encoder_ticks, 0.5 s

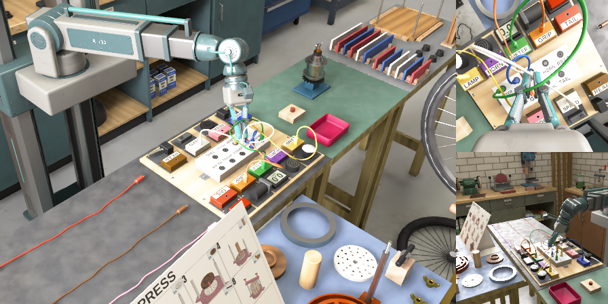R joints -21 95 60 58 -22 -79 51, 677 152 108, 40 -24 -89, -48 -88 2, 5. Torso joints 624. Camera 1369 -743 960, -49 60 -63, 75 66 5
1809,3134,60,58,1800,1154,2624,5,624

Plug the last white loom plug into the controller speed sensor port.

1807,3118,58,57,1796,1184,2655,0,624
